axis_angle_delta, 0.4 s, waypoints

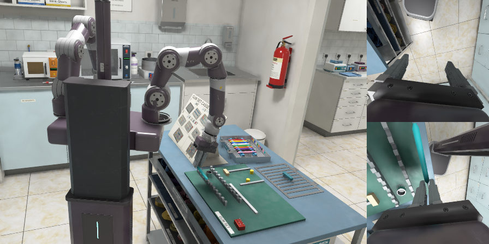R 51 -382 106, -11 28 -95, -36 88 31, 11. L 386 148 199, 0 0 -100, 0 100 0, 94. Base. Camera -1174 -321 776, 93 1 -36, 4 -100 7

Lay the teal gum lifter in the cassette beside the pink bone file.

right position: 0.1 0.2 0.1; rotation: -0.68 0.73 0.01 0.2; gripper: 0.0
left position: 0.1 0.2 -0.1; rotation: -0.65 0.76 0.02 0.2
base: -3.7 -3.1 6.0
